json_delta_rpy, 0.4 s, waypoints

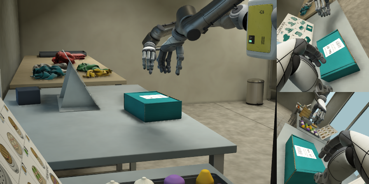R 596 -197 961, 15 44 -88, 28 84 47, 37, tips 14 25 135, 25 77 135, 6 77 135, -12 78 131. L 600 193 1002, 0 0 -100, -34 94 0, 57, tips 13 -14 134, 25 -87 135, 7 -87 135, -11 -88 131. Base. Camera 1036 1614 1182, -20 -96 -18, -98 20 0

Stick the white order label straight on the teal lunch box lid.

{"right": {"position": {"x": 2.9, "y": -30.5, "z": 14.4}, "rotation": {"roll": 0.0, "pitch": 0.0, "yaw": 0.1}, "grip": 0.42, "thumb": {"thumb_x": -0.8, "thumb_y": -4.1, "thumb_z": 0.0}, "index": {"index_x": 0.0, "index_y": 3.5, "index_z": 0.0}, "middle": {"middle_x": 0.0, "middle_y": 4.3, "middle_z": 0.0}, "ring": {"ring_x": 0.6, "ring_y": 3.5, "ring_z": 0.0}}, "left": {"position": {"x": 1.0, "y": -0.3, "z": -0.1}, "rotation": {"roll": 0.2, "pitch": 0.2, "yaw": 0.0}, "grip": 0.62, "thumb": {"thumb_x": -0.5, "thumb_y": 2.8, "thumb_z": 0.2}, "index": {"index_x": 0.0, "index_y": -4.3, "index_z": 0.0}, "middle": {"middle_x": 0.0, "middle_y": -3.6, "middle_z": 0.0}, "ring": {"ring_x": 0.0, "ring_y": -2.6, "ring_z": 0.0}}}
